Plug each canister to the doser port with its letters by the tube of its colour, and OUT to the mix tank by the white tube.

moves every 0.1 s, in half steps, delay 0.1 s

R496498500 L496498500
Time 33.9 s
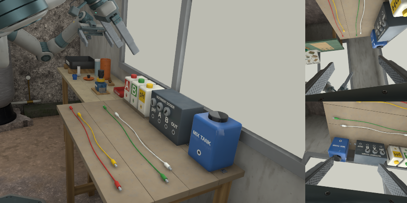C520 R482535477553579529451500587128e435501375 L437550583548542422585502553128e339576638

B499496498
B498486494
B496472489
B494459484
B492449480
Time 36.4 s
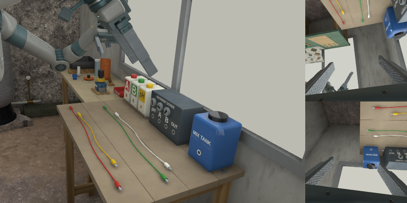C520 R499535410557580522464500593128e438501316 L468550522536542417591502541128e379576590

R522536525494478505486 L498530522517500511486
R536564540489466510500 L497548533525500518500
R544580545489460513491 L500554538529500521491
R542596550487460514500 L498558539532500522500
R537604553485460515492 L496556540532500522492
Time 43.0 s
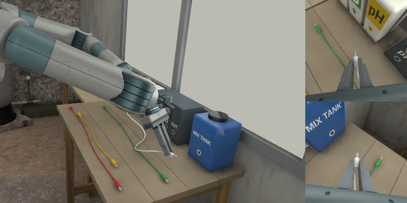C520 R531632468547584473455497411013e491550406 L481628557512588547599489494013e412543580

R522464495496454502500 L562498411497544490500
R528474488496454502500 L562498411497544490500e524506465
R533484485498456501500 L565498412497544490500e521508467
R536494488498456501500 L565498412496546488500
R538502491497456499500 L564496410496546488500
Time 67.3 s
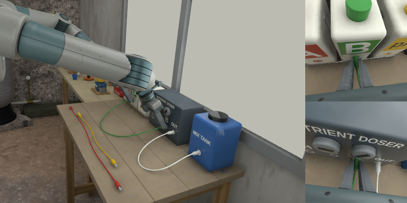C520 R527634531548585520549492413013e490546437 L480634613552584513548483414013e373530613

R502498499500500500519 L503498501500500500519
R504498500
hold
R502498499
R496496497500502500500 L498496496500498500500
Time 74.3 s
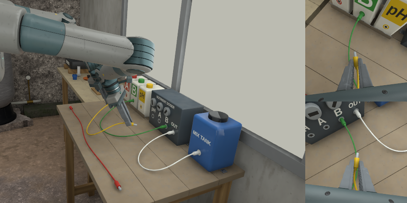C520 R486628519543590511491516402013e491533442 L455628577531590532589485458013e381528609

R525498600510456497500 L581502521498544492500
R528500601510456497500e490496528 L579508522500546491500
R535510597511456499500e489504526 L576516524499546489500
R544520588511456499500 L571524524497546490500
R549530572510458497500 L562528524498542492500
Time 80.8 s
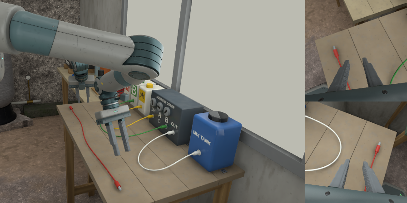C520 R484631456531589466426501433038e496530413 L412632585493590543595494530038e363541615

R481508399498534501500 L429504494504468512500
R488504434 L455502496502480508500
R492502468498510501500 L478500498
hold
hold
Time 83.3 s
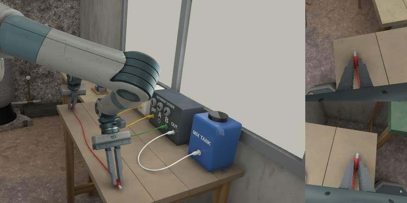C520 R484644433524589460414501449013e493538394 L395645592479588542589500545013e354547615

R497408560505460497500 L524422499502540504500
R503426584504456498500e513448552 L536424508502544504500
R511450603504454498500e511460573 L550434521501544506500
R517474615504454500500 L560454537500544504500
R520488620506456499500 L567472546502544504500e509462504
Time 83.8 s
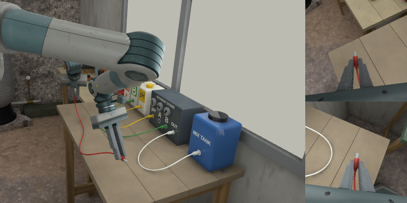C520 R485628449536589473434504425013e496527401 L402630594490587548599502516013e355538617

R523496621506456499500 L569486550502544504500e507464505
R523498621508454498500 L570490552502544504500
R522498619508454498500 L570494552502544504500
R520498620508454498500 L571496553501544502500
R520496620508454498500 L572496552501546502500
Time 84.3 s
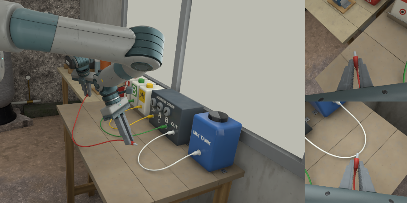C520 R491627479543590493466508406013e496524419 L420627606505587549598506479013e356530619

R520496620508454498500e492490558 L571496553501546502500
R522496619508454498500e492490554 L571494553501546502500
R522498619508454498500e491492552 L570494552501544502500
R522498619506454499500e490496550 L570496552502544504500
R522496619506454499500e489496548 L572496551502544504500
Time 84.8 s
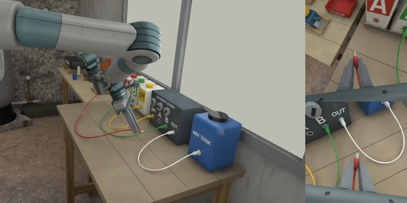C520 R496627506543589512501513401013e495522431 L436627618520587545585508447013e356525619

R524498619508454498500e489496548 L572502551502546504500
R525500618508454498500e487502548 L571510549501546502500e521498496
R534512613508454498500e487512548 L568518548501544502500
R545520603508456498500 L565522543503544501500
R552536579506460499500 L553528533502540504500
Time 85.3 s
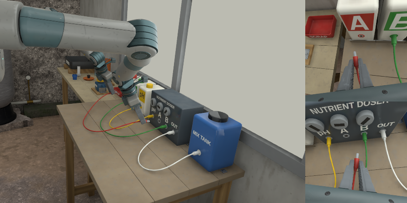C520 R503629532537588530535517408013e492522442 L452630629531588537562511422013e360525618

R551536555506468499500 L543526522503534501500
R536526526504480500500 L527514513
hold
L501498497500502500500
hold
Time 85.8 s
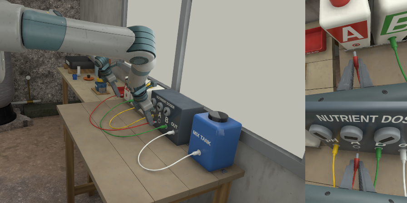C520 R511634539532587538548519415013e491526444 L458634632536587533549512414013e363527617

hold
hold
hold
hold
R504498507499498498500 L510496497501500502500
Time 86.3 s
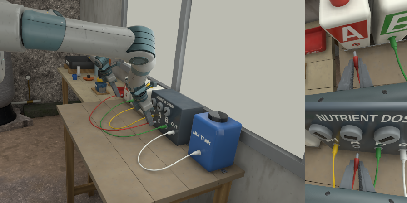C520 R511634539532587538548519414013e491526444 L458634633536588532549512414013e363527617

R509498518 L521496496500502504500
R516498521 L527498500
R520498517 L525498505
R521498509 L523498509
R520496508 L521496509
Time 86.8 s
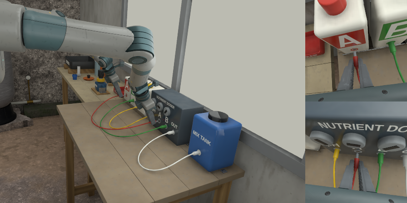C520 R514635543532587537549518415013e490527447 L462635633534588532548512413013e367527615

R520496508502500499500 L521496509502500499500
R525496509503500496500 L525494514503500496500
R532496513498500492500 L527496517498500492500
R540496515494500488500e487516527 L534496525494500488500
R540494515490502485500e484518531 L531496525490500485500
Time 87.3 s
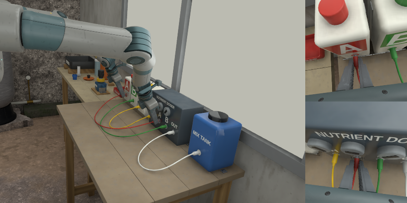C520 R517634544533587537550517415013e489528449 L465634635535589530548511413013e371528614

R542494516491502482500e485520528 L534494527492500484500
R545494517491502482500 L537494528492498484500
R545494517491500482500 L538494530493498483500
R539494514491500482500 L531494525492498484500
R536494513491500482500 L527494522493498483500
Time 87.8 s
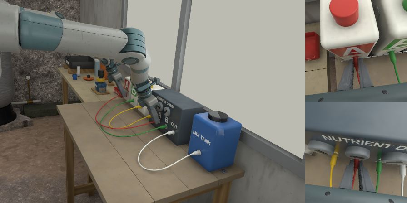C520 R518634545538588527550504414013e486530456 L467634636540589520548498413013e369530614

R515496503492500489500 L512494510494498489500
R497498495494500497500 L495496496495498496500
R492498493 L492496493
hold
hold
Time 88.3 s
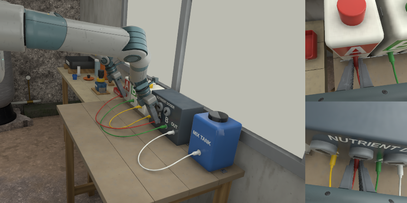C520 R518634545541589521550498413013e485528459 L467634636543589515549491413013e365530616

L497496495500500500500
hold
hold
R498498496 L499496498
R502498499500500500519 L502496499500500500519
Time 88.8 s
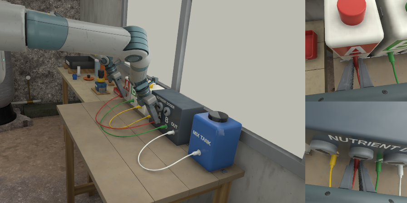C520 R518634545541588521550498413013e485528459 L467634636543589516549491413013e364529616

R502498499 L502496499
L502498499
R502498499
R498494496500500500509 L498494496502500499509
R485476488 L486474490
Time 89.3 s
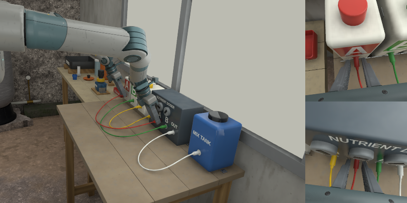C520 R518635545541589521550498413041e485528459 L467635636543589515549491413041e365530616

R470452477502500499509 L467450484502500499509e466466513
R456428467 L447428476500500500500e447454519
R446418458500500500509 L436416473500500500509
R443414451 L431414471
R444418448 L432418473
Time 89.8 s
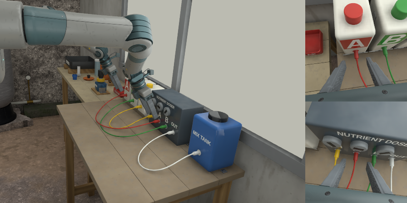C520 R511622540542588522550498413059e488518454 L458622633544588516549492413059e355522619

R453428450 L440428475
R463442459 L450440479
R476464472 L468462485
hold
hold
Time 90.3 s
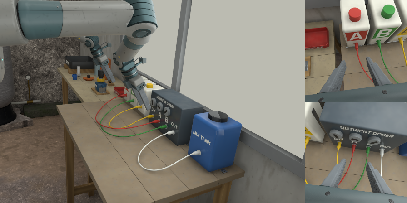C520 R502609532542588522550498413059e490506446 L447609629544588516549492413059e339515622

hold
hold
hold
hold
L498496496
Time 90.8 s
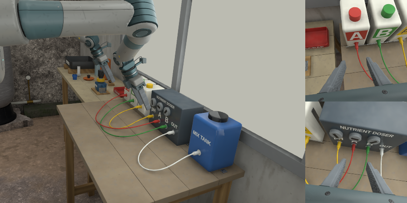C520 R502609532541588521550498413059e490506446 L447609629544589516549492413059e339515622

L498496496
hold
hold
hold
hold
